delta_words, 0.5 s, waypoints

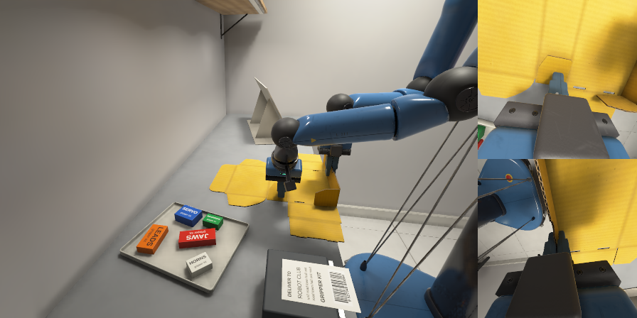R 312 383 691, 4 100 -1, -98 4 19, 7. L 129 398 591, 6 95 30, 98 -1 -18, 0. Base. Camera 423, 0 44 90, 100 0 0

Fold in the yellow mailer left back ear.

R right 1 down 2 away 1 tipaway 0 close 7 L up 5 away 8 tipnear 13 ccw 6 tipleft 1 B500500500
